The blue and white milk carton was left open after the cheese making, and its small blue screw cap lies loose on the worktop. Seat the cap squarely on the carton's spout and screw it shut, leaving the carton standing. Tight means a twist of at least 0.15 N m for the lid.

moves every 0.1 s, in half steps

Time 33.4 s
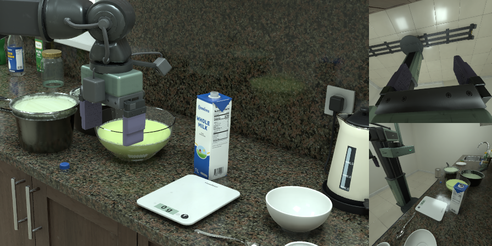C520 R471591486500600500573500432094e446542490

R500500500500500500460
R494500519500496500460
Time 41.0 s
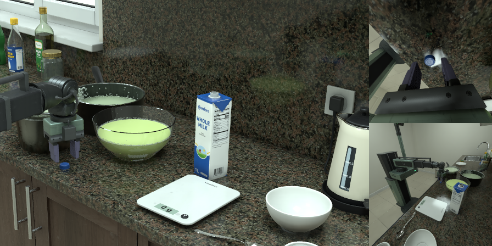C520 R423665628500600500585500553046e409616606

R500536500e500536500
R500520500e500520500
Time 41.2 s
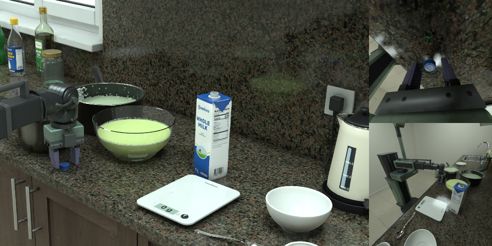C520 R423669628500600500585500553046e409621606

hold
hold
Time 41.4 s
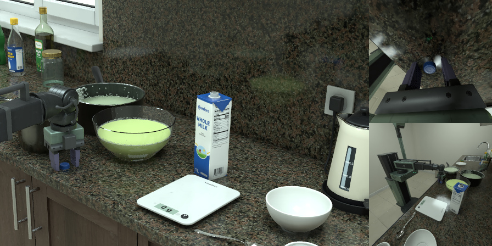C520 R423670628500600500585500553046e409621606

hold
hold
R499500498
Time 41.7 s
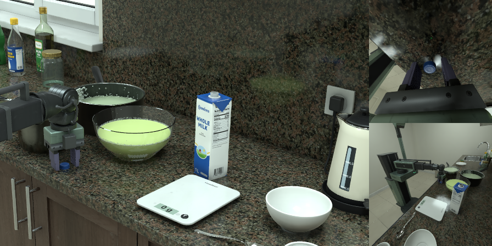C520 R423670627500600500585500553046e409621606

R498500497500500500460
R499500498500500500460
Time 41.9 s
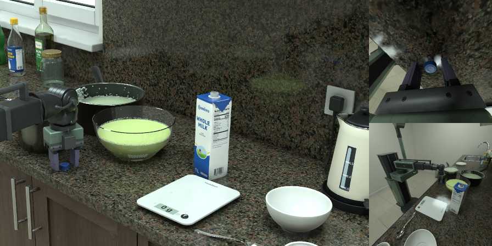C520 R422670627500600500585500553046e409621606

R500500500500500500460
hold
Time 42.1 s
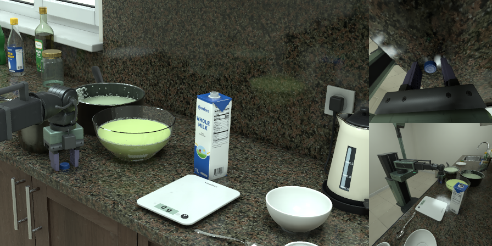C520 R422670627500600500585500553037e409621606

R500500500500500500460
R500500500500500500470
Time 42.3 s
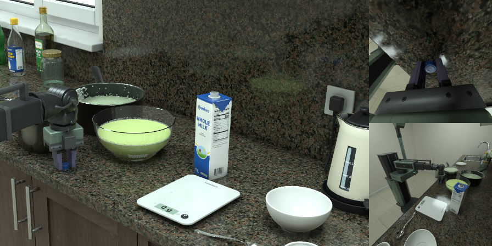C520 R422670627500600500585500553026e409621606

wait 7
R500498500
R500492500e499492498
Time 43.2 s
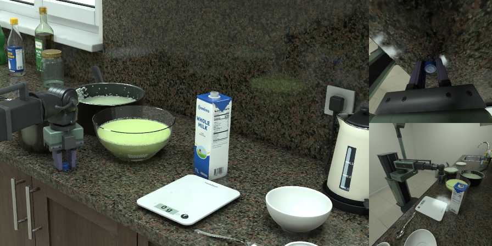C520 R422670627500600500585500553026e409621606

R500482500e499482498
R500472500e499474498
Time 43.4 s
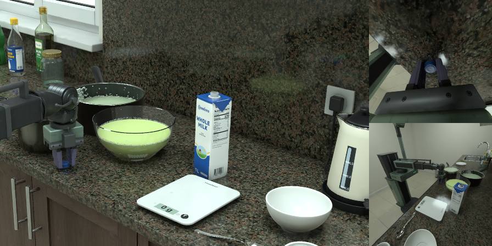C520 R422668627500600500585500553026e409619606

R500464500e499464498
R500458500e499460498
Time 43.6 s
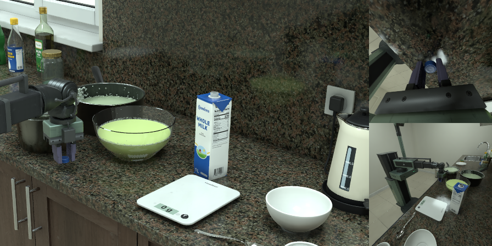C520 R422664627500600500585500553026e409615606

R500450500e499458498
R500442500e499458498
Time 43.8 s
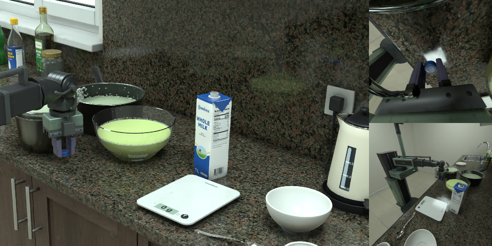C520 R422659627500600500585500553026e409610606

R500444500e499458498
R500444500e499458498
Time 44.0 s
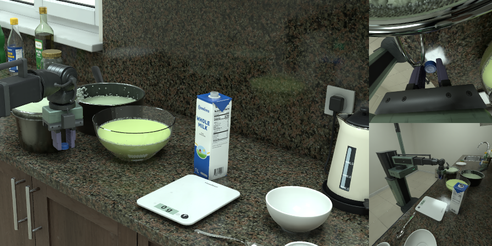C520 R422654627500600500585500553026e409605606

R500444500e499458498
R500444500e499458498
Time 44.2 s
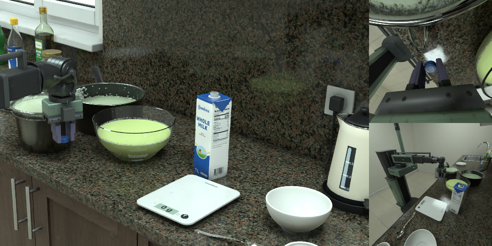C520 R422649627500600500585500553026e409600606

R500444500e499458498
R500444500e499458498
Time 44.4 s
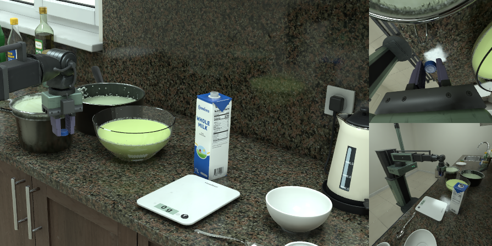C520 R422644627500600500585500553026e409595606

R500444500e499458498
R500446500e499458498
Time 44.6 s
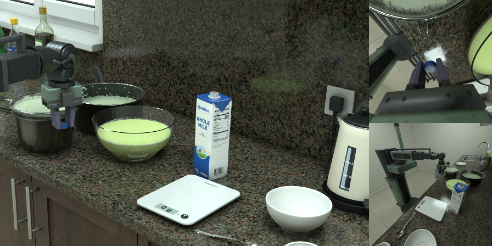C520 R422639627500600500585500553026e409590606

R500446500e499458498
R500442500e499458498
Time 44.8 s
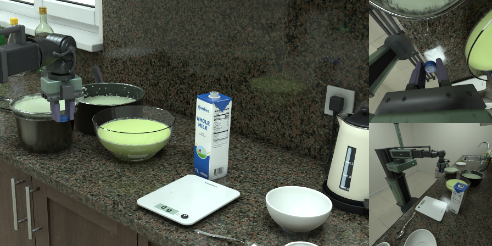C520 R422634627500600500585500553026e409585606

R500444500e499458498
R500446500e499458498
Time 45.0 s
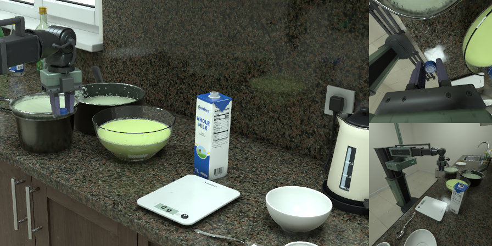C520 R422629627500600500585500553026e409580606

R500444500e500458497
R500444500e500458497
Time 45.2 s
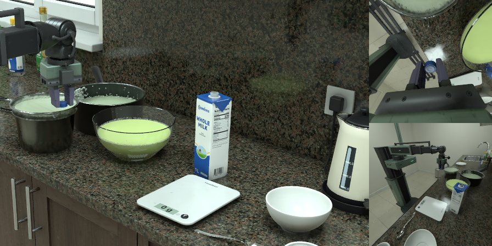C520 R422624627500600500585500553026e409575606

R500444500e499458498
R500444500e499458498
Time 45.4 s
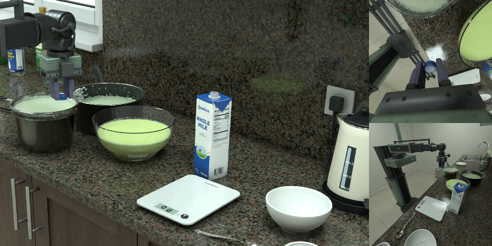C520 R422619627500600500585500553026e409570606

R500444500e499458498
R500446500e499458498
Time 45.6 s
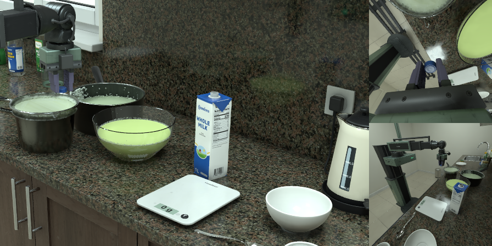C520 R422614627500600500585500553026e409565606

R500450500e499458498
R500460500e499460498
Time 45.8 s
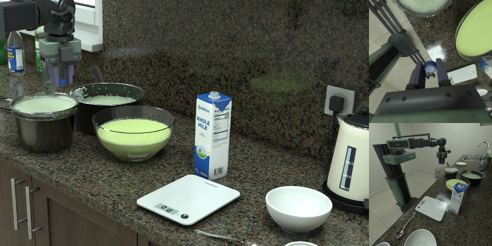C520 R422609627500600500585500553026e409560606

R500472500e499472498
R500486500e499486498
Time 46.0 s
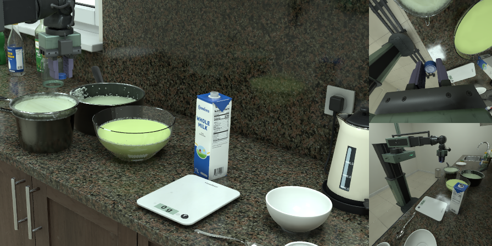C520 R422606627500600500585500553026e409557606

hold
hold
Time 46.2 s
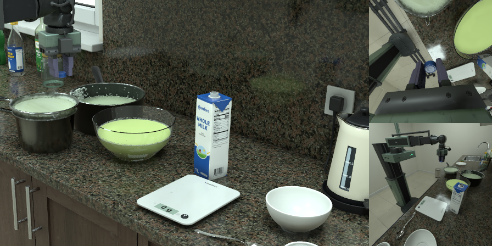C520 R422605627500600500585500553026e409556606

R529502499500490500500
R559500497500476500500
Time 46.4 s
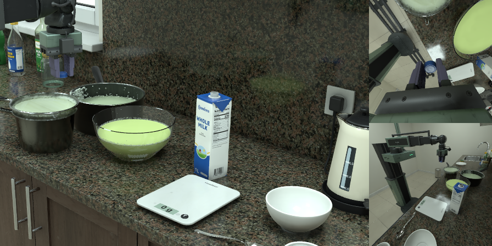C520 R425605627500600500583500556026e411557606

R586500497500468500500
R603500496500462500500
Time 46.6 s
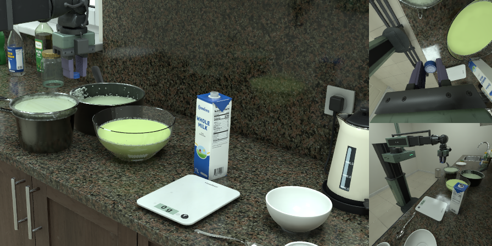C520 R434605627500600500576500565026e419556607

R608500497500458500500
R611500497502458499500
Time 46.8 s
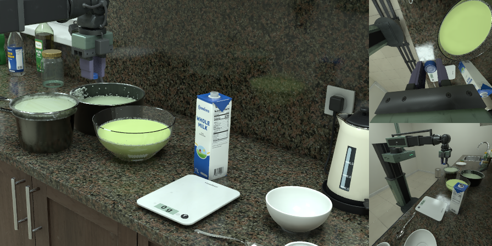C520 R446605626499600500564501577026e430556607

R609500498500458497500
R608500497500458497500
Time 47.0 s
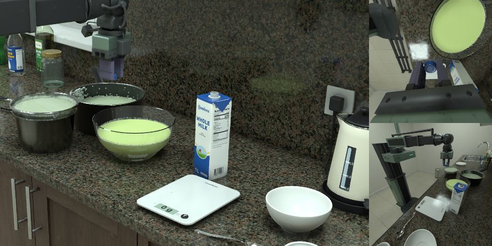C520 R458605626500600500551500586026e441556608

R610500495500458500500
R611500497500460500500
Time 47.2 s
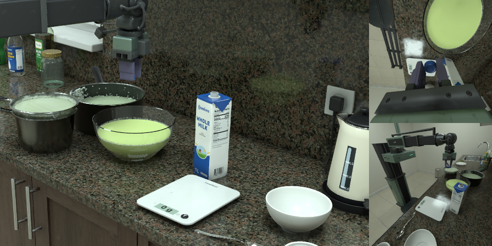C520 R471605625499600500536500593026e453556608

R609500498500460497500
R608500497500458497500
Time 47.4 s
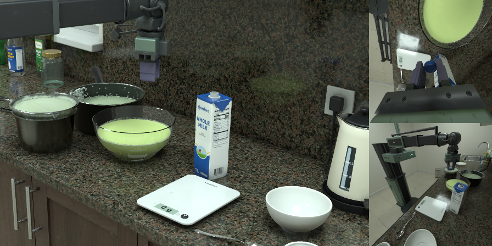C520 R483605625500600500521500598026e464556609

R608500497500458500500
R609500498500458500500
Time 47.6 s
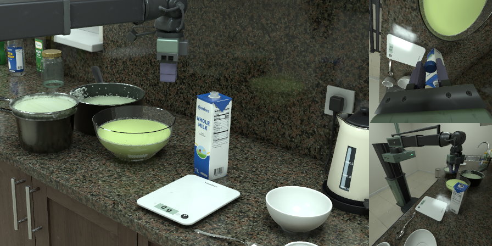C520 R495605625499600500504500600026e476556609

R611500497500458497500
R605500496500460497500
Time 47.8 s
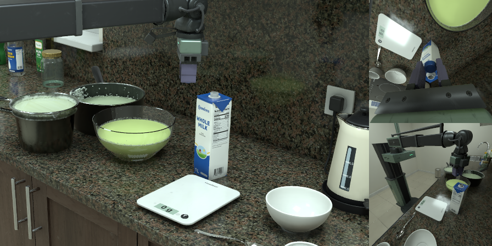C520 R508605624500600500488500599026e488556610

R582500498500470500500
R555500498500480500500
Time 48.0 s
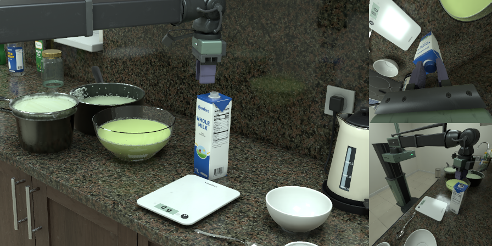C520 R518605624499600500476500597026e497556610

R526500499499488498500
hold
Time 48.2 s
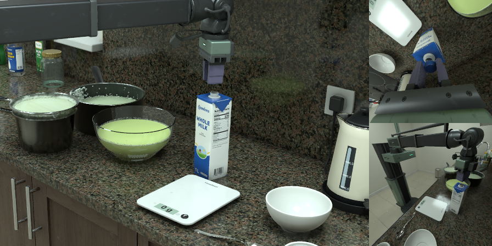C520 R521605624500600500470500596026e500556610

hold
hold
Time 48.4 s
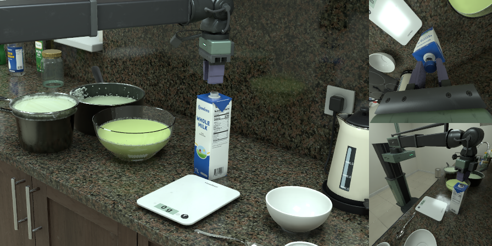C520 R521605624500600500470500596026e500556610

hold
R506500498
R509500496
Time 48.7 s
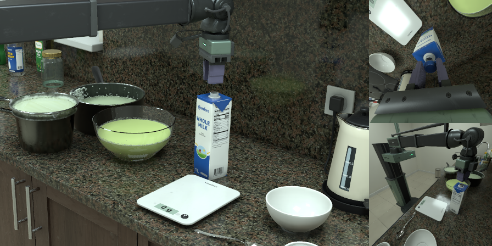C520 R521605624500600500470500596026e501556610

R508500497
hold
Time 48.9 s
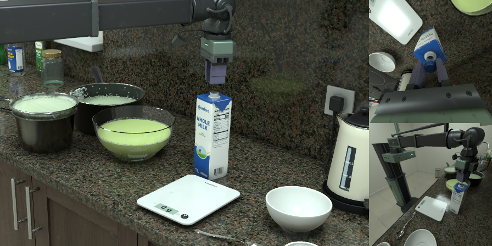C520 R522605623500600500470500596026e501556610

R500500500
hold
R500502500
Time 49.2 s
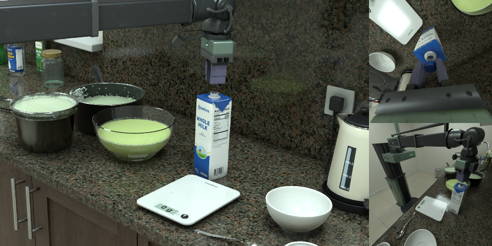C520 R522605623500600500470500596026e501556610

R500510500e500510497
R500524500e500524497
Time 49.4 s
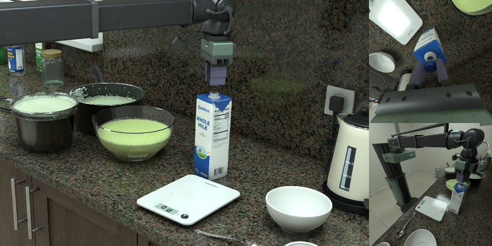C520 R522607623500600500470500596026e501557610

R500536500e500534497
R500534500e500534497
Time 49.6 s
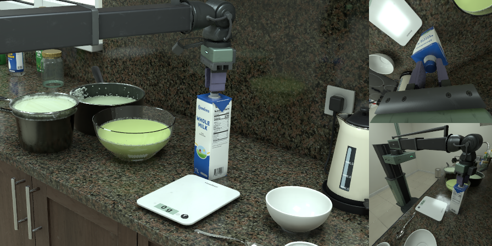C520 R522611623500600500470500596026e501561610

R500520500e500520497
hold
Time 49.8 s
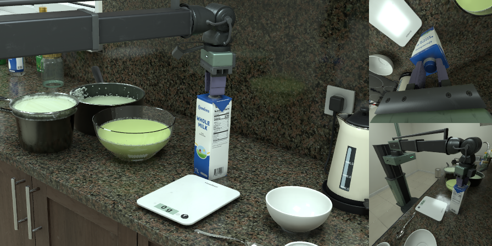C520 R522613623500600500470500596026e501564610

hold
hold
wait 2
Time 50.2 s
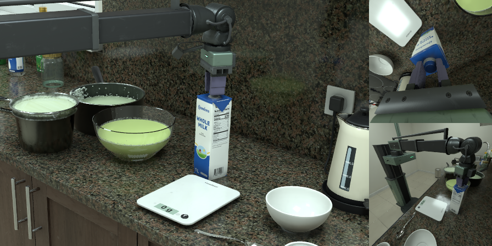C520 R522613623500600500470500596026e501564610

R500504500
R500508500
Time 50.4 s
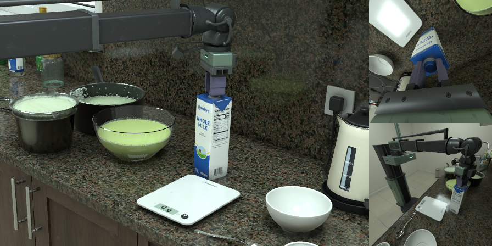C520 R523613623500600500470500596026e501564610

hold
hold
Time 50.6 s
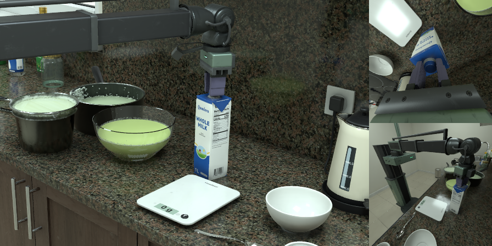C520 R522613623501600500470500596026e501565610

hold
hold
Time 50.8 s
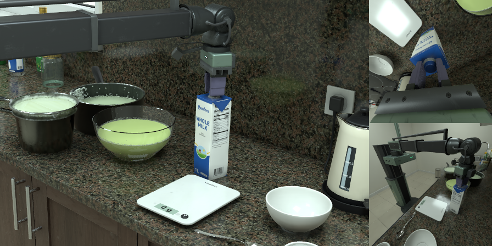C520 R522613623501600500470500596026e502565610

R501504502501542502500
R501504502501584502500
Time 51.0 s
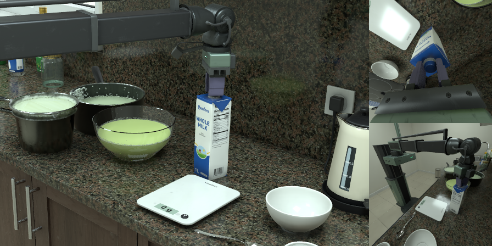C520 R522613623500600501492500600026e502565609

R501504502498596501500
R501504502498598501500
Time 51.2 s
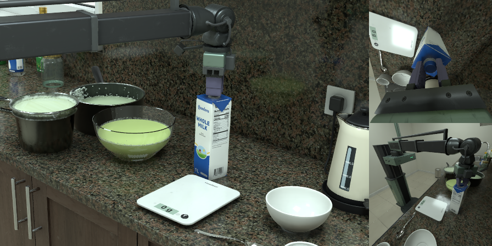C520 R522613623501600500529500596026e502565610

R501504502500598500500
R501504502500598500500
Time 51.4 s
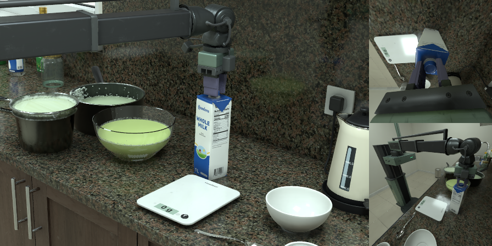C520 R522613623501600500562499578026e502565609

R501504502501598502500
R501504502501598502500
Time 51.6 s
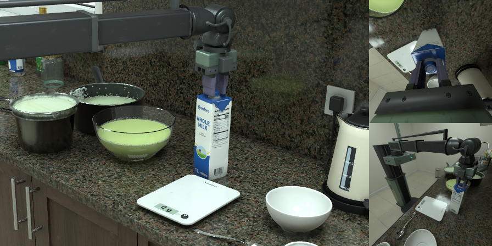C520 R522613623500600500586499550026e502565609

R500502500498598501500
R501502502498598501500
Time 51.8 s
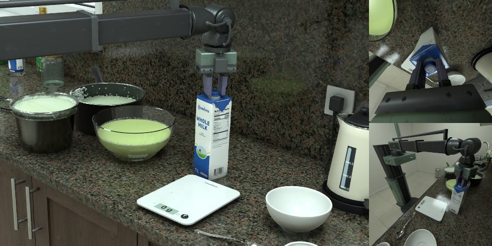C520 R522613623500600500599500515026e502565610

R501502502500598500500
R501502502500590500500
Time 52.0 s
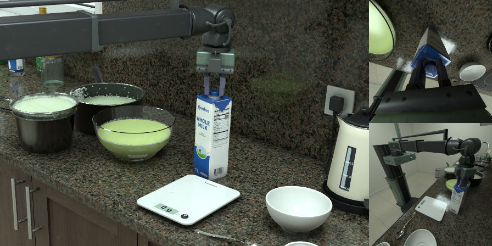C520 R522613623500600500598500478026e501565609

R501502502500556500500
R501502502500520500500
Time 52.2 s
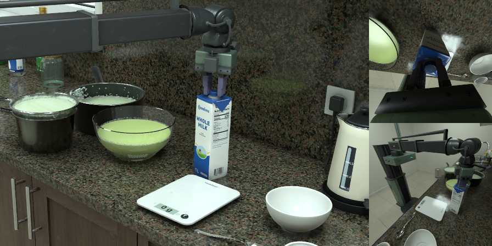C520 R522613623500600500593500463026e501565609

hold
hold
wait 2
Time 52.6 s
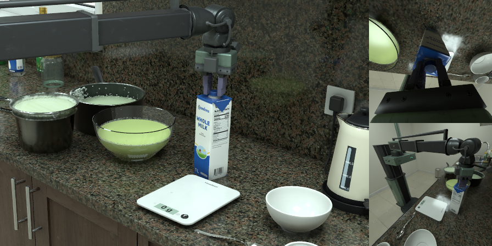C520 R522613623500600500593500463026e501565610

R501504502
hold
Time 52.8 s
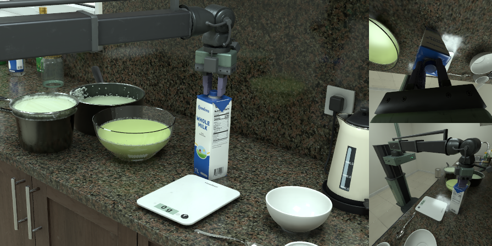C520 R522613623501600500593499463026e502565610

hold
hold
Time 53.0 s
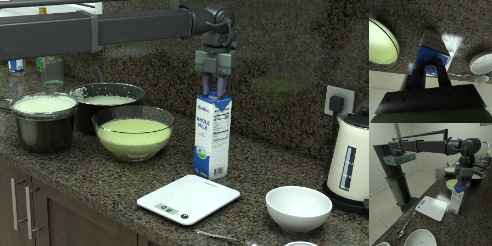C520 R522613623501600500593500463026e502565610

R501504502500516500500
R500504500500536500500
